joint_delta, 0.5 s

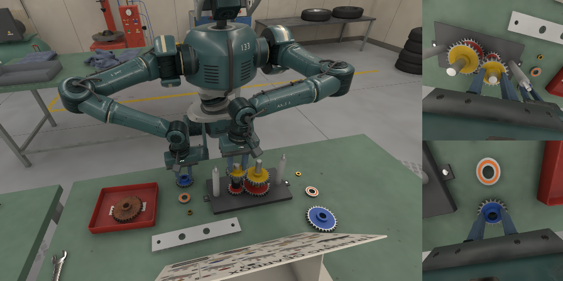R joints 92 57 -124 130 -111 66 78, 307 -219 830, 0 0 -100, 1 -100 0, 34. L joints 91 8 -97 93 91 -83 -96, 405 -47 936, -1 -2 -100, -1 -100 2, 34. Torso joints 400. Base. Camera 873 -216 1443, -77 14 -62, 21 98 -3

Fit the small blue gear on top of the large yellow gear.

R500500500501500500501466 L464496476490463528500467 B500500500
